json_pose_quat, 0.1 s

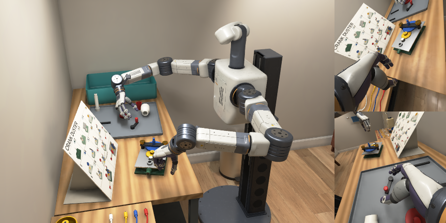R 562 -222 73, -59 37 -72, 54 84 0, 82, tips 15 -1 124, 24 94 125, 6 98 125, -10 40 66, -22 39 60. L 489 411 132, 0 0 -100, -64 77 0, 40, tips 15 -20 124, 23 -75 125, 6 -75 125, -10 -41 65, -22 -39 59. Base. Camera 677 1453 926, -16 -88 -45, -98 20 -2
{"right": {"position": [0.562, -0.222, 0.073], "rotation": [0.360, -0.259, -0.890, -0.104], "gripper": 0.082, "thumb": [0.015, -0.001, 0.124], "index": [0.024, 0.094, 0.125], "middle": [0.006, 0.098, 0.125], "ring": [-0.010, 0.040, 0.066], "little": [-0.022, 0.039, 0.060]}, "left": {"position": [0.489, 0.411, 0.132], "rotation": [0.001, -0.339, 0.941, -0.002], "gripper": 0.040, "thumb": [0.015, -0.020, 0.124], "index": [0.023, -0.075, 0.125], "middle": [0.006, -0.075, 0.125], "ring": [-0.010, -0.041, 0.065], "little": [-0.022, -0.039, 0.059]}, "base": [0.000, 0.000, 0.000]}

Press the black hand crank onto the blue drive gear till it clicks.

{"right": {"position": [0.563, -0.219, 0.074], "rotation": [0.327, -0.312, -0.884, -0.117], "gripper": 0.063, "thumb": [0.015, 0.011, 0.124], "index": [0.024, 0.082, 0.125], "middle": [0.006, 0.086, 0.125], "little": [-0.022, 0.040, 0.059]}, "left": {"thumb": [0.015, -0.019, 0.124], "little": [-0.021, -0.039, 0.059]}}
